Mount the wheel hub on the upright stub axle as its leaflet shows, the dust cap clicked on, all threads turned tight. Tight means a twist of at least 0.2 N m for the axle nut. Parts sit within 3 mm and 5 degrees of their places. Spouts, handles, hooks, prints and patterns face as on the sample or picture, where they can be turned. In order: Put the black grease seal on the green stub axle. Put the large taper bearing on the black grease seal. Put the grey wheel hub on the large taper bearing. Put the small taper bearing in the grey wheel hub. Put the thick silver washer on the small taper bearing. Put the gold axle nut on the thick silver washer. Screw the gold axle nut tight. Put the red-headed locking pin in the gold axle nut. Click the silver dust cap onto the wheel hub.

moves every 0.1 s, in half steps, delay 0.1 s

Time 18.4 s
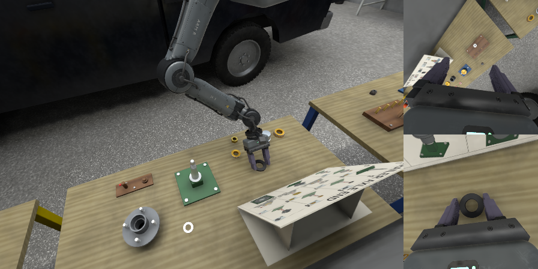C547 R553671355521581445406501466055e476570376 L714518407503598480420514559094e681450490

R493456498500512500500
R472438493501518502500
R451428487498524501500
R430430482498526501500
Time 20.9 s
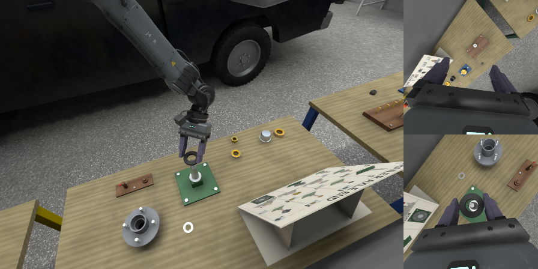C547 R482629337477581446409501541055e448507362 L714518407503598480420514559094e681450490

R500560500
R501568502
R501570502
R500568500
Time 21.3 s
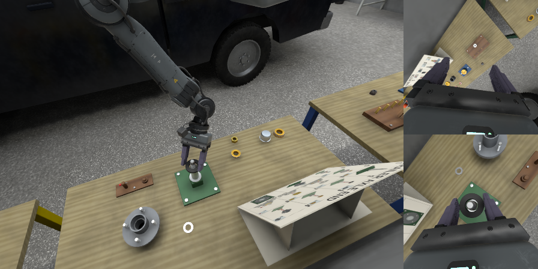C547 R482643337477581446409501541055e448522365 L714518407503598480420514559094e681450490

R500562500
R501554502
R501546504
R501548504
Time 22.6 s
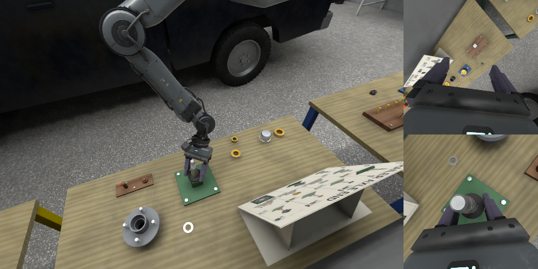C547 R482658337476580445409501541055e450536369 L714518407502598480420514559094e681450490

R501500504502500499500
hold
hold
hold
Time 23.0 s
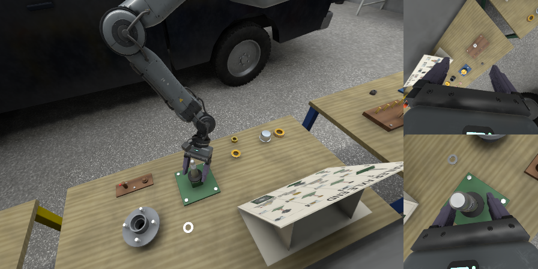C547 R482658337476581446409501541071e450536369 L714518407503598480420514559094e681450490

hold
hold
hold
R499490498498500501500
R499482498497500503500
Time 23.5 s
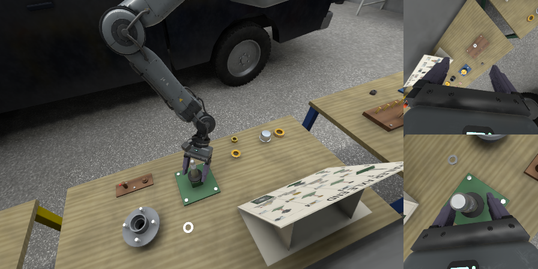C547 R482657337476581446409501541071e450535369 L714518407503598480420514559094e681450490

R497480499497500503500
R500482500496502501500
hold
R500498500
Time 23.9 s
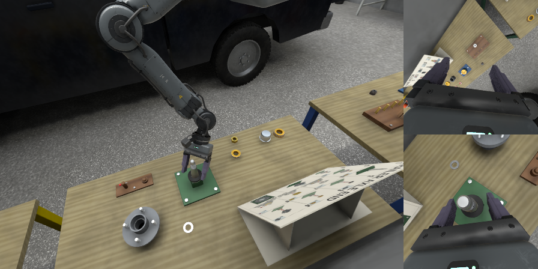C547 R482653337475579444409500542071e450533369 L714518407503598480420514559094e681450490

hold
R500500500500500500464
hold
hold
hold
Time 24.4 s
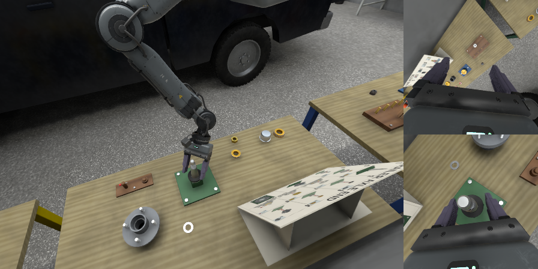C547 R482653337475579444409500542050e449533369 L714518407503598480420514559094e681450490

hold
hold
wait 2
R500508500
R500514500
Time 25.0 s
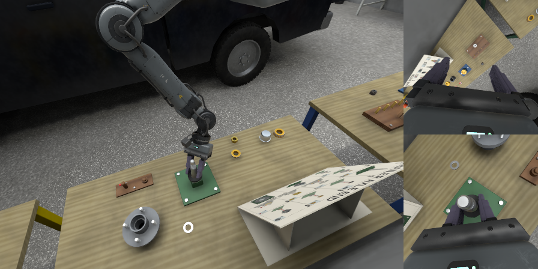C547 R482653337475579444409500542035e450534369 L714518407503598480420514559094e681450490

R500516500
R499516498
R500522500
R500528500
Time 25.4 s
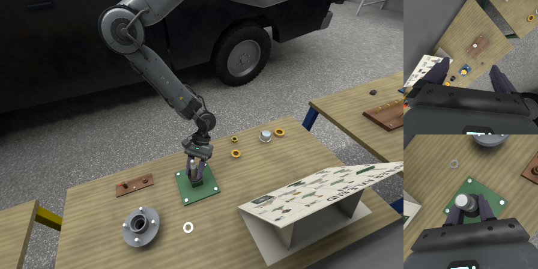C547 R482655337474579444409500542035e450535369 L714518407502598480420514559094e681450490

R500532500
R500532500
R500530500
hold
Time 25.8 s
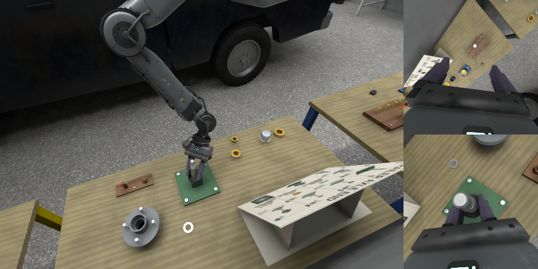C547 R482656337474578444409500542035e450537370 L714518407502598480420514559094e681450491

R500528500502498499500
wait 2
R500518500
R500508500
R500500500
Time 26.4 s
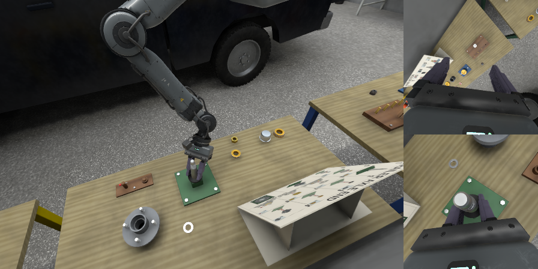C547 R482656337474579444409500542035e450536370 L714518407503598480420514559094e681450490

R500492500502498499525
R500492500
hold
hold
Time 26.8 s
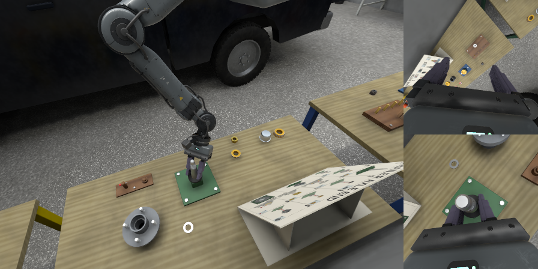C547 R482655337475579444409500541035e450535369 L714518407503598480420514559094e681450490

hold
R500500500
hold
hold
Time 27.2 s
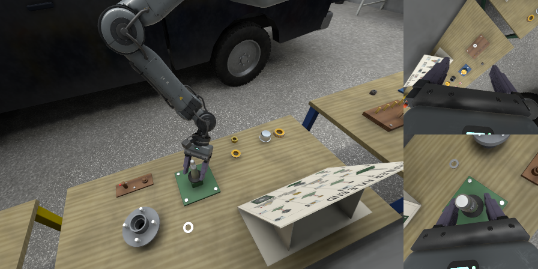C547 R482655337475579444409500541060e450535369 L714518407503598480420514559094e681450490

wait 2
R509492514500492500500
R519486530500484500512
R532482542500476500500
R547482549500468500500
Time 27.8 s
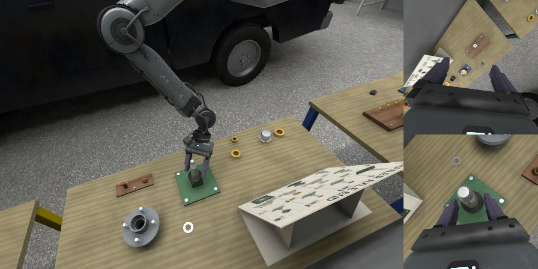C547 R486652343481579442405500531060e449535370 L714518407503598480420514559094e681450490

R563488548500464500500
R575496544500464500500
R578500543498462501500
R581500544500462500500
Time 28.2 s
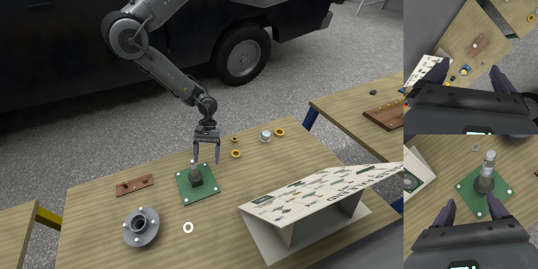C547 R499650352495579439400500507072e451542373 L714518407503598480420514559094e681450490

R581500544501462502500
R580500540501462502500
R580502542500462500500
R581502544500462500500
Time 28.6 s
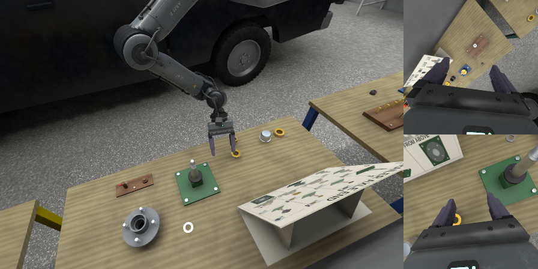C547 R517650361512580441402499478072e455550375 L714518407503598480420514559094e681450490

R581500544500464500500e522530501
R579500545502464499500
R580502542502462499500
R579504545500462500500
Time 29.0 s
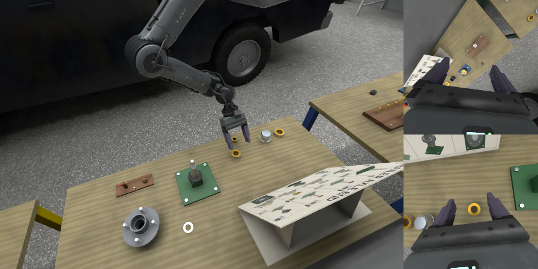C547 R535651371528580447412499452072e459556376 L714518407503598480420514559094e681450490

R579506545500462500500
R579508545502464499500
R578510543502464499500
R577512545501462502500
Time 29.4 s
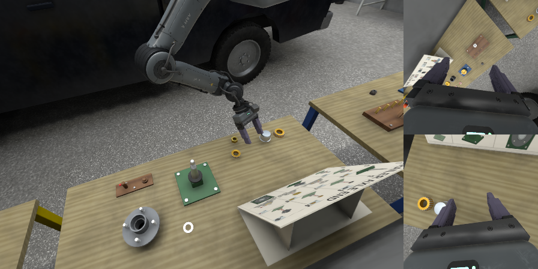C547 R552652381542580457430499429072e465562376 L714518407503598480420514559094e681450490

R577514545501462502500
R576516543502462499500
R575518544502462499500e543520485
R573520545502464499500
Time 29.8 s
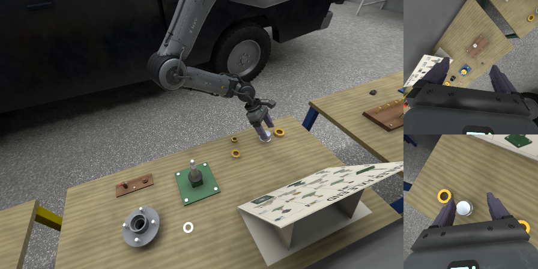C547 R569655390552580471453499412072e474567374 L714518407503598480420514559094e681450490

R572522543503464501500
R567522540503466501500
R552516528500474500500
R535512522500482500500
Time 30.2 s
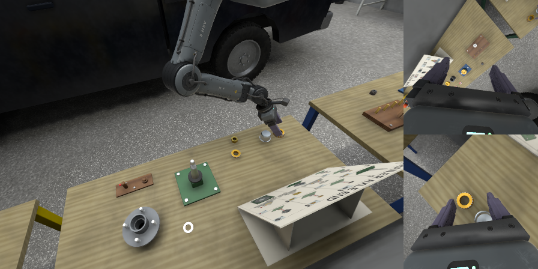C547 R585660399557581486477499403072e484572373 L714518407503598480420514559094e681450490

R517508513502490499500
hold
hold
hold
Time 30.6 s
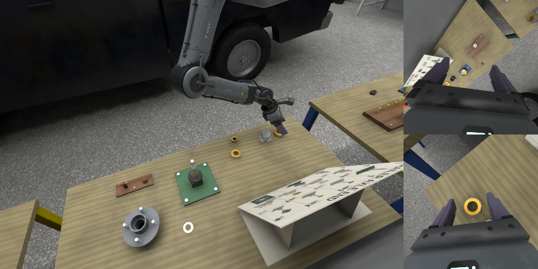C547 R588661402558581490483500401072e486573372 L714518407503598480420514559094e681450490

R500512500
R500526500
R499534503500498500500
R499534503
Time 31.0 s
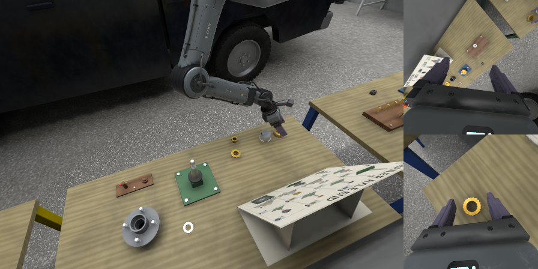C547 R588665402558581490483500401072e488574374 L714518407503598480420514559094e681450490

R498530501
R500522500
R500512500
hold
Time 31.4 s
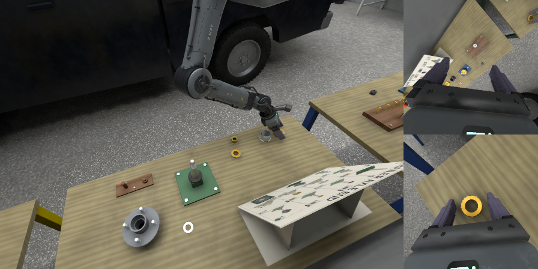C547 R588671402558581491484500401072e489575375 L714518407503598480420514559094e681450490

hold
R500500500501500502466
hold
hold
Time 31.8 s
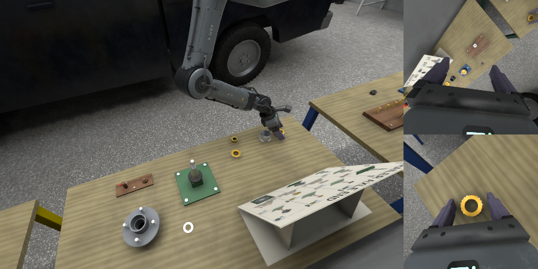C547 R588671402558581491484500401067e489575375 L714518407503598480420514559094e681450490

hold
hold
hold
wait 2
R499480498500508500500
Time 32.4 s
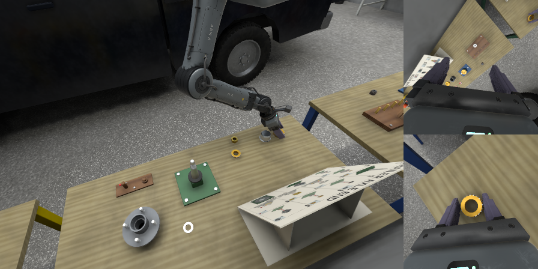C547 R588671402558581491484500401053e490575375 L714518407503598480420514559094e681450490

R494460496500516500500
R481448488500526500500
R464442476499532498500
R445448464499536498500
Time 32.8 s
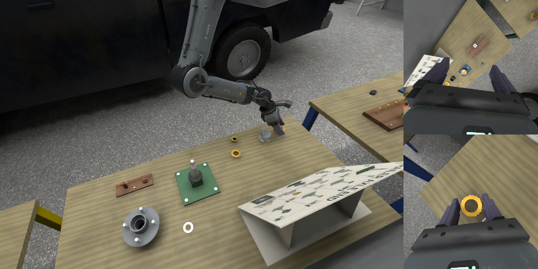C547 R584660399555581481467500406053e483573376 L714518407503598480420514559094e681450490

R429460453500538500500
R423464448498538501500
R421466449498536501500
R422466451500536500500
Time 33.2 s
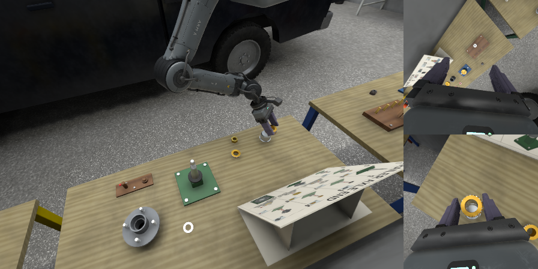C547 R567652388548581466442500419053e472567376 L714518407502598480420514559094e681450490

R419466450500538500500
R421466449500538500500
R421466449498538501500
R419466450498538501500
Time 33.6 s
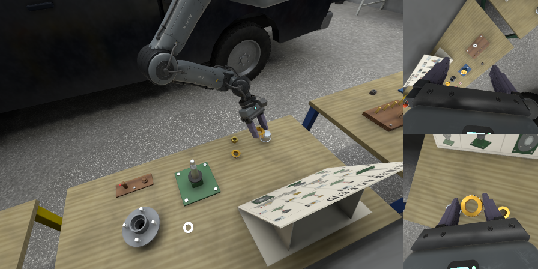C547 R550644377536581454421500439053e462559376 L714518407502598480420514559094e681450490

R419466450500536500500
R419466450500536500500
R419464450498538501500e475456483
R422464451498538501500
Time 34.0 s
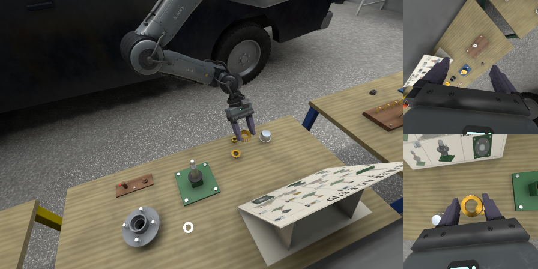C547 R531637366521581446407500464053e455549373 L714518407502598480420514559094e681450490

R421466449500536500500
R419466450500536500500
R420466452500538500500
R420468454500538500500
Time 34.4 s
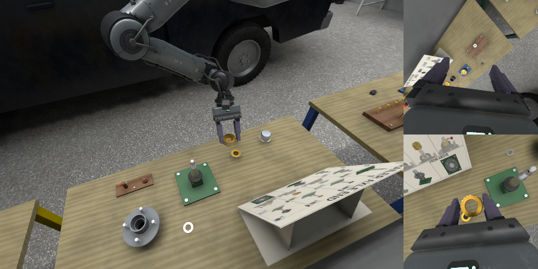C547 R514629356505581442400500491053e450534369 L714518407503598480420514559094e681450490

R420472452500536500500
R418482452500536500500
R420490452500538500500
R422498453500536500500
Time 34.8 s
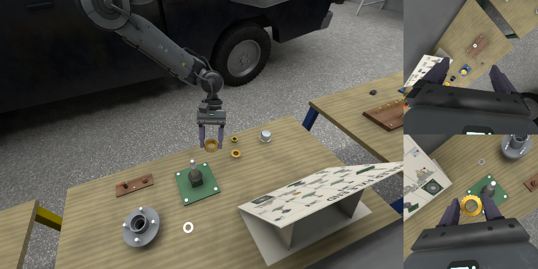C547 R496625345489581442402500519053e447514364 L714518407503598480420514559094e681450490

R424504457500534500500
R438508468502528499500
R457508481502520499500
R478506491
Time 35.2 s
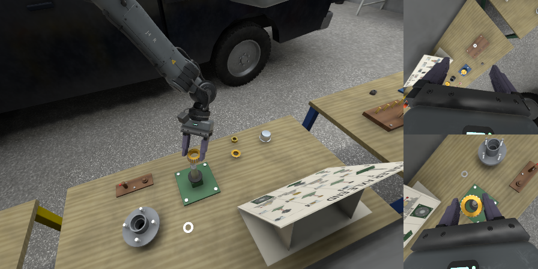C547 R483626337478581446408501539053e447505363 L714518407503598480420514559094e681450490

R493502498500504500500
hold
hold
hold
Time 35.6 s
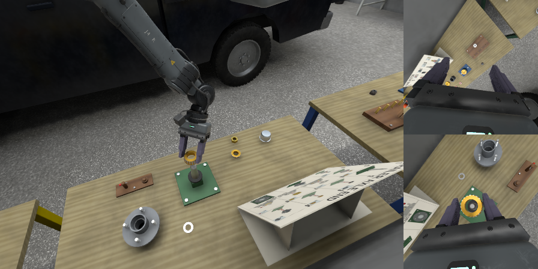C547 R482627337477581446409501541053e447505363 L714518407503598480420514559094e681450490

hold
R500516500
R500536500
R500550500
R500556500
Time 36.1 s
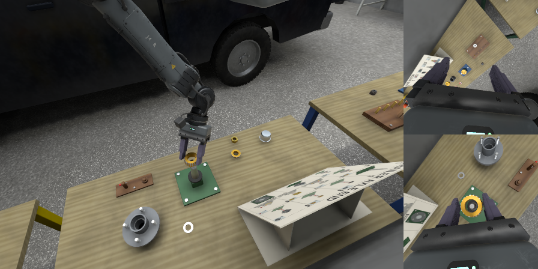C547 R482632337477581446409501541053e448512363 L714518407503598480420514559094e681450490

R501560502
R501562502
R500558500
R500552500
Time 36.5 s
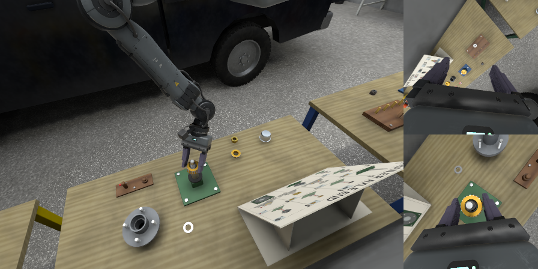C547 R482646337477581446409501541053e449524364 L714518407503598480420514559094e681450490

R500542500
R500530500
R500522500
R500518500501500502515
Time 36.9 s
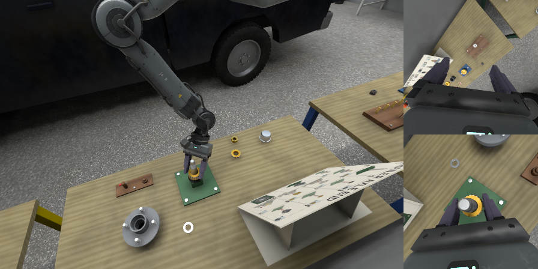C547 R482654337477581446409500541053e451531366 L714518407503598480420514559094e681450490

R500510500
R500502500500500500500
hold
hold
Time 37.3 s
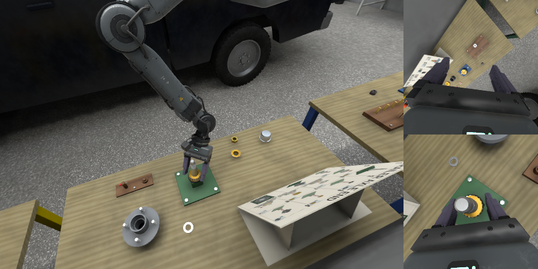C547 R482656337476581447409500541068e451533366 L714518407503598480420514559094e681450490

hold
R500480500
R497456497500500500506
R483438482
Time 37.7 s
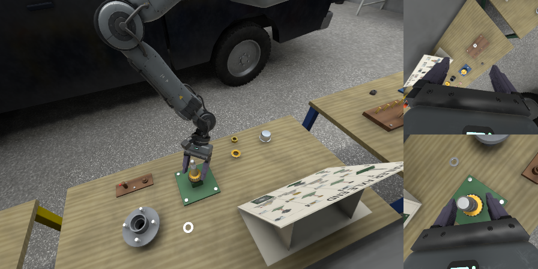C547 R482651337476581447409500540068e450528365 L714518407503598480420514559094e681450490

R468430469498502501500
R450436454
R438450443
R432466433498500501500
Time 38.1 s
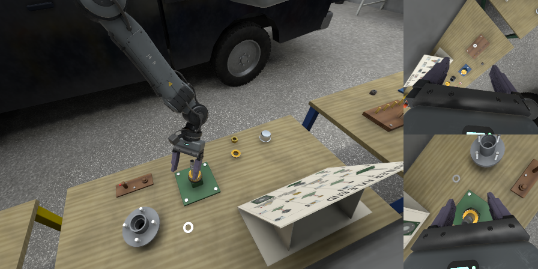C547 R472638328476581446409500541074e448511363 L714518407503598480420514559094e681450490

R429478429
R428494432
R427506430498502501500
R430520431
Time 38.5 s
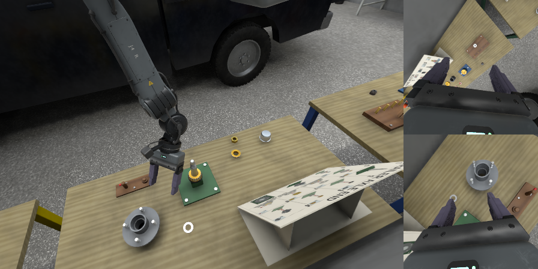C547 R455636312475580445409500542074e448507363 L714518407503598480420514559094e681450490

R431528435
R432530439498500501500
R437528441
R453522455
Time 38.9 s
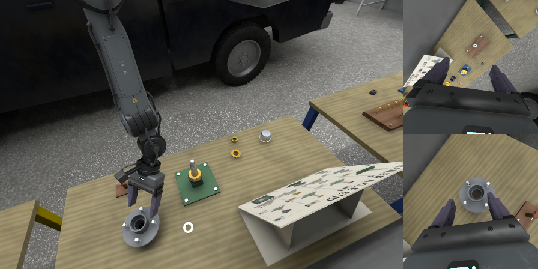C547 R441643298475579445409500542074e448515363 L714518407503598480420514559094e681450490

R466516469499502503500
R482508485
R496502495500500500500
hold
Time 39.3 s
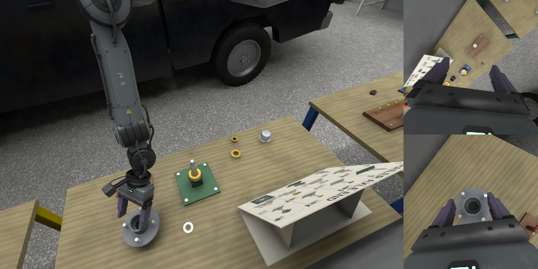C547 R436645294474579445409500543074e449519363 L714518407503598480420514559094e681450490

hold
R500516500
R500530500
R503540503
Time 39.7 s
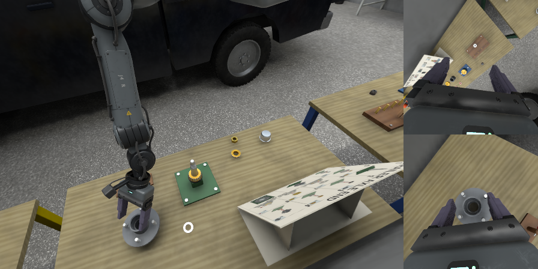C547 R436648294474579445409500542074e450523363 L714518407503598480420514559094e681450490

R501540502
R500534500e514534497
R500524500
R501512497
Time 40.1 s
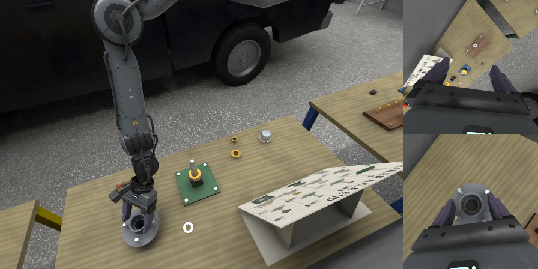C547 R436655294474579444409500542074e452530363 L714518407503598480420514559094e681450490

hold
hold
R500500500500500500466
hold
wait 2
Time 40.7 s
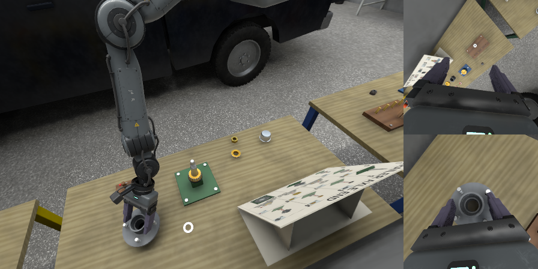C547 R436656294474579444409500542074e453531363 L714518407503598480420514559094e681450490

hold
hold
hold
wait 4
Re494504508
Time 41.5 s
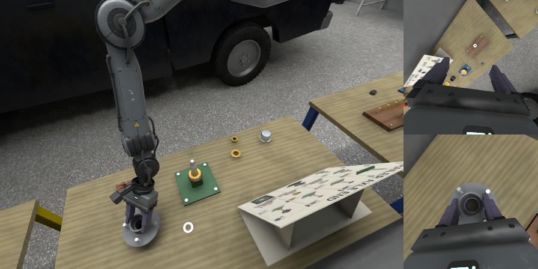C547 R436656294474579444409500542054e453531363 L714518407503598480420514559094e681450490

Re491508516
Re489508518
Re491508518
Re491510518
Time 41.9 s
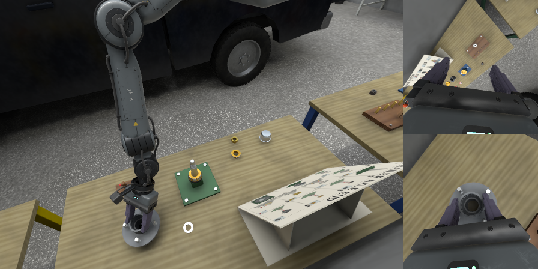C547 R436656294474579445409500542054e451533367 L714518407503598480420514559094e681450490

Re491510518
Re490512520
Re491514522
Re491516524
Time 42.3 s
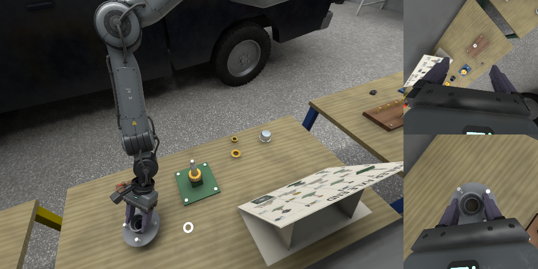C547 R436656294474579445409500543054e449535371 L714518407503598480420514559094e681450490

Re492518526
Re493520528
Re494522532
Re497524533
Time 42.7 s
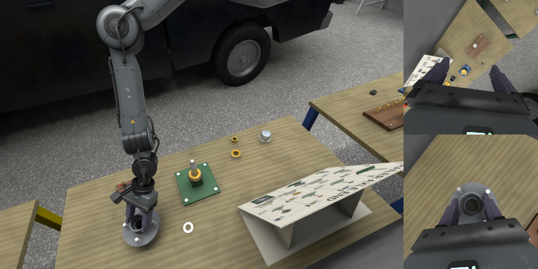C547 R436656294474579445409500542054e447539377 L714518407503598480420514559094e681450490

Re497528535
Re500530536
Re502532537
Re506534536
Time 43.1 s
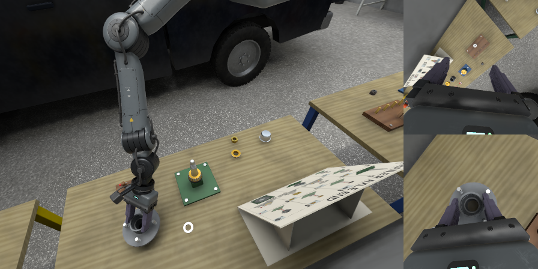C547 R436656294474579445409500542054e447546385 L714518407503598480420514559094e681450490

Re511536537
Re512538536
Re516540535
R499496498e517536532
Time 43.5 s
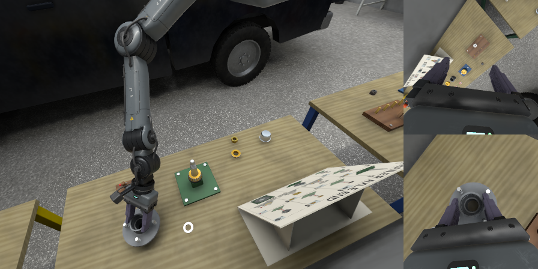C547 R436656294474579445409500542054e449554393 L714518407503598480420514559094e681450490

R499480498500504500500e505514526
R501458502498508501500e486490522
R510426505496512501500e473472531
R520404510496514501500e470470542
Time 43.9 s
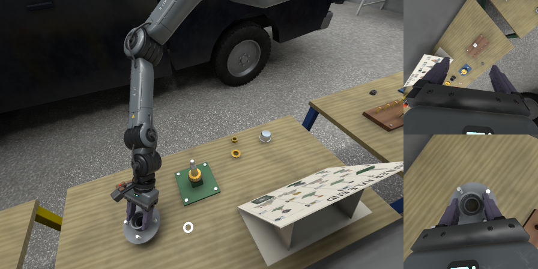C547 R437652296472580447411499546054e448554399 L714518407503598480420514559094e681450490

R539398527496516499500
R550408540496518499500
R556418544496516499500
R554422540494516500500e508514554
